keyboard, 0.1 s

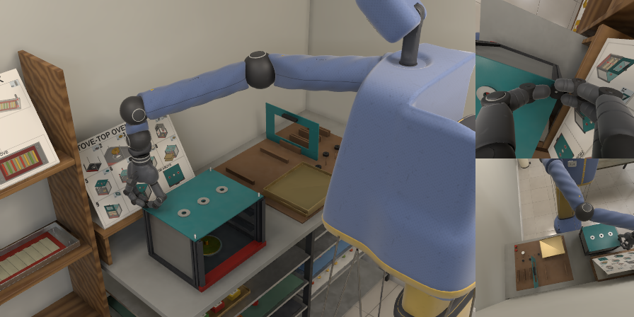R -333 1213 1625, -1 100 1, -89 -1 46, 12, tips 0 -19 159, 15 9 156, -15 22 162. Base. Camera 1440, -1 54 84, 100 2 0

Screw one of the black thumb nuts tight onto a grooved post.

> z7 thumb 0 -1 0 index 0 2 0 middle 0 2 0
